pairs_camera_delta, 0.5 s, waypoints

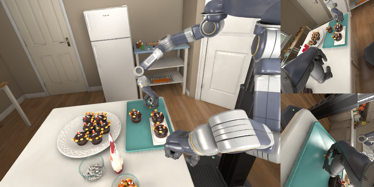R 60 96 932, -18 98 4, 95 19 -26, 0, tips 18 35 106, 19 55 108, 7 44 69, -10 41 61, -21 40 55. L 130 200 476, 9 85 52, 62 36 -70, 9, tips 18 -30 106, 18 -65 108, 7 -43 74, -10 -40 66, -22 -39 59. Base. Camera 575, -10 -85 -52

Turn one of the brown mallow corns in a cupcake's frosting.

R: grip=+10 thumb thumb_x=+0 thumb_y=-5 thumb_z=+0 index index_x=-1 index_y=+9 index_z=+0 middle middle_x=+0 middle_y=-1 middle_z=+4 ring ring_x=+0 ring_y=-1 ring_z=+3 little little_x=+0 little_y=+0 little_z=+2 | L: position x=+0 y=+0 z=+0 grip=+1 thumb thumb_x=+0 thumb_y=+0 thumb_z=+0 index index_x=+0 index_y=+0 index_z=+0 middle middle_x=+0 middle_y=+0 middle_z=+0 ring ring_x=+0 ring_y=+0 ring_z=+0 little little_x=+1 little_y=+0 little_z=+0 | base forward=+0 left=+0 turn_left=+0.0
